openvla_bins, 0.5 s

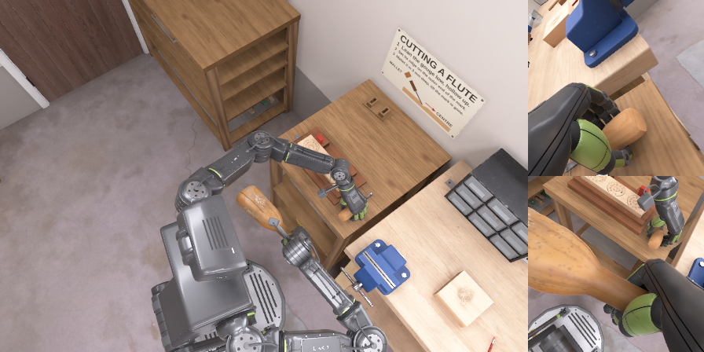R 71 219 1262, -40 40 83, 65 -51 56, 0, tips 13 49 119, 21 44 123, 5 35 117, -11 44 118, -27 47 109. L 326 141 1475, 2 42 91, -64 -70 33, 39, tips 15 -19 124, 21 -74 125, 4 -72 125, -12 -71 121, -28 -75 109. Base. Camera 2278, -2 -42 -91

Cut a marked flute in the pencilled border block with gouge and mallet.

128 128 128 128 128 128 0 128 128 128 128 128 128 128 128 128 128 128 128 128 128 128 128 128 128 128 128 128 44 133 85 108 127 152 121 128 140 123 128 130 128 128 132 128 128 128 128
